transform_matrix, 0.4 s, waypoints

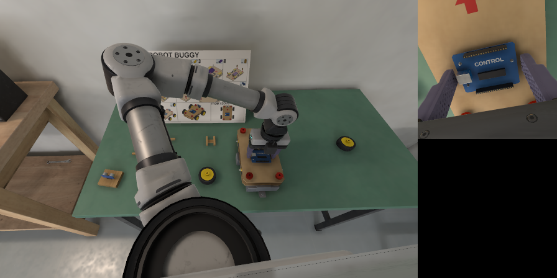R 542 -235 85, 1 0 -100, -14 -99 -1, 77. Base. Head -7 54. Camera 242 -9 634, 58 -7 -81, -13 -99 0
matrix: 0.991 -0.136 0.006 0.542 -0.136 -0.991 0.004 -0.235 0.005 -0.005 -1.000 0.085; gripper: 0.077
base: 0.000 0.000 0.000
head: -0.128 0.948

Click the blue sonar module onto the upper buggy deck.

matrix: 0.992 -0.123 0.005 0.542 -0.123 -0.992 0.005 -0.232 0.004 -0.005 -1.000 0.107
